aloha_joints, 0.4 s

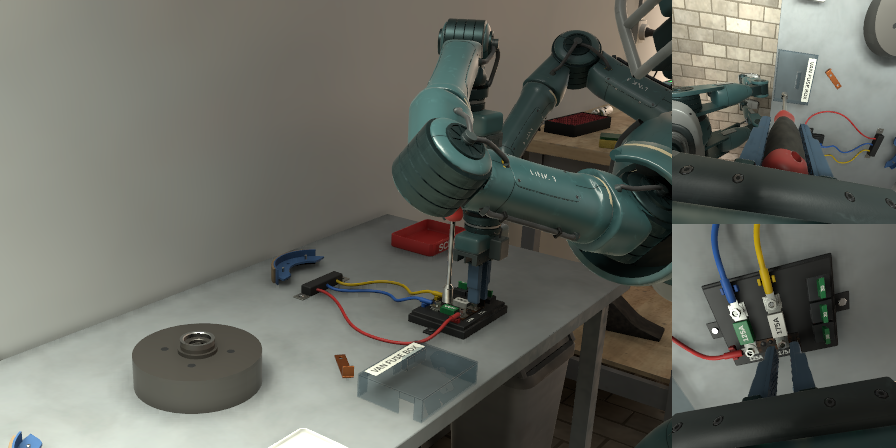R joints 116 6 -129 107 -70 51 87, 373 -11 54, 0 0 -100, -2 -100 0, 16. L joints 129 64 -90 126 -54 107 151, 291 244 311, 0 0 -100, 99 -12 0, 34. Torso joints 347. Base. Camera -286 1294 652, 57 -76 -31, -80 -60 2
[2.248, 1.119, -1.564, 2.204, -0.948, 1.876, 2.631, 0.31, 2.023, 0.100, -2.246, 1.869, -1.230, 0.891, 1.513, 0.14, 0.347, 0.000, 0.000, 0.000]

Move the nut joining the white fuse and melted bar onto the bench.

[2.248, 1.118, -1.563, 2.204, -0.948, 1.877, 2.631, 0.00, 2.003, 0.090, -2.263, 1.862, -1.255, 0.866, 1.526, 0.00, 0.348, 0.000, 0.000, 0.000]
